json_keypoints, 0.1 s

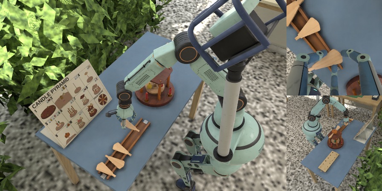R 391 296 98, 0 4 -100, 48 -88 -3, 41, tips 0 -30 146, 24 14 146, -24 15 146. Base. Camera -83 868 1186, 35 -55 -76, -84 -54 1
{"arm": {"points": [390.7, 291.5, 218.0, 376.7, 323.0, 99.1, 405.8, 269.1, 97.1], "thumb": [0.0, -29.6, 146.0], "index": [24.3, 13.7, 146.0], "middle": [-24.5, 14.5, 146.0]}, "base": [0.0, 0.0, 0.000]}

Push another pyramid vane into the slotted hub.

{"arm": {"points": [420.0, 240.5, 246.6, 410.4, 270.1, 128.4, 431.0, 228.5, 125.4], "thumb": [0.0, -22.2, 143.6], "index": [15.3, 9.7, 142.9], "middle": [-15.5, 7.5, 143.1]}}
